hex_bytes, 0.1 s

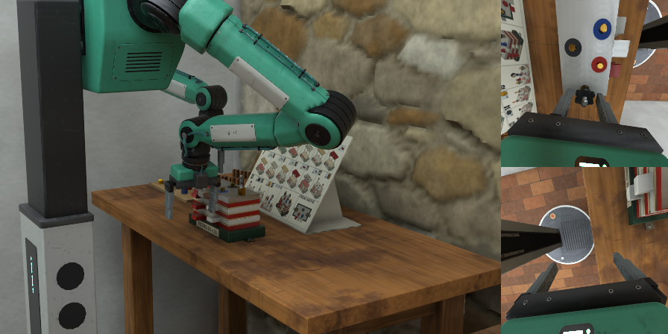R -147 510 1831, -11 98 15, 85 1 53, 110. L -112 478 2156, -1 100 0, -92 -1 -39, 46. Base. Camera 1457, 0 21 98, 100 0 0

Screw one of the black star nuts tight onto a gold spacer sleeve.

8008008008008008000008077FF7FF7ED7F2564942800800800
